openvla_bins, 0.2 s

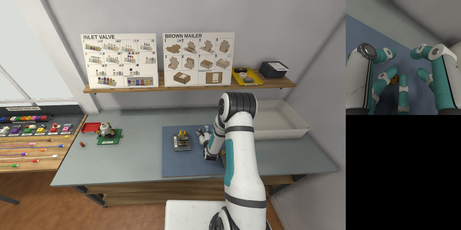R 234 125 1008, 8 -39 92, 94 34 6, 47, tips 0 -33 146, 32 -10 146, 20 27 147, -16 23 151, -21 -4 150. Base. Camera 857, 0 -71 -71

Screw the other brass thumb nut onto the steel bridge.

128 127 127 124 128 128 80 128 127 128 129 128 128 129 128 128 125 132 125 119 122 125 128 128 128
